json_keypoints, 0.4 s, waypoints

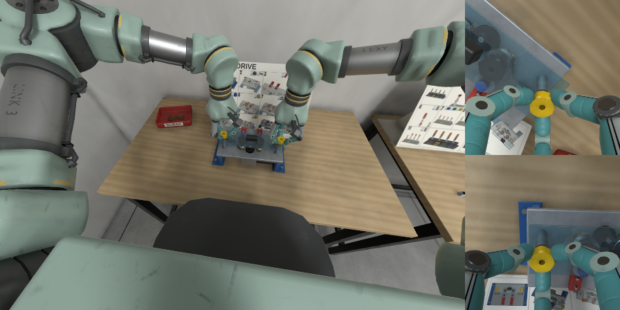R 482 -105 151, -1 1 -100, 47 88 0, 21, tips 0 -19 145, 15 10 145, -16 10 146. L 481 95 151, 0 0 -100, -93 36 0, 21, tips 0 18 145, 17 -9 146, -16 -9 146. Base. Camera 100 10 542, 60 8 -80, 14 -99 0
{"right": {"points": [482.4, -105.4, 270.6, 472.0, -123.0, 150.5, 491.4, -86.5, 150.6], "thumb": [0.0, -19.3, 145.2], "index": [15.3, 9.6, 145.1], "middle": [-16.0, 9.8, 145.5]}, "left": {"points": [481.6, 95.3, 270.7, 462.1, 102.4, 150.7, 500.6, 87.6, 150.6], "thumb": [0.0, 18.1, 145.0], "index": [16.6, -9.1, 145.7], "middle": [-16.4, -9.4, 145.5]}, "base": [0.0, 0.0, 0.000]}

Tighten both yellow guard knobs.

{"right": {"points": [482.8, -105.6, 271.4, 484.9, -130.8, 151.4, 478.6, -80.0, 151.5], "thumb": [0.0, -25.3, 145.5], "index": [20.8, 12.7, 145.7], "middle": [-21.3, 13.1, 145.9]}, "left": {"points": [482.0, 95.0, 271.1, 457.4, 88.4, 151.1, 506.4, 100.9, 151.0], "thumb": [0.0, 24.3, 145.4], "index": [21.4, -11.9, 146.1], "middle": [-21.7, -12.2, 146.0]}, "base": [-0.1, 0.1, -0.001]}
